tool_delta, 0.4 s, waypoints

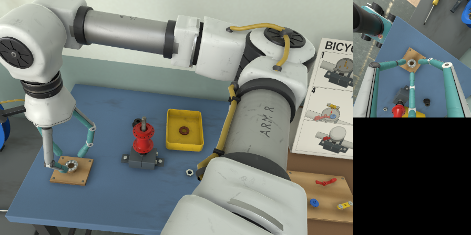R -189 499 334, 0 100 0, 0 0 100, 41, tips 0 -27 200, 23 13 199, -23 14 199. Camera 554, 8 71 70, 99 -11 0

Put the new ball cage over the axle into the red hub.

R499500524500500500501i499500500m500500500
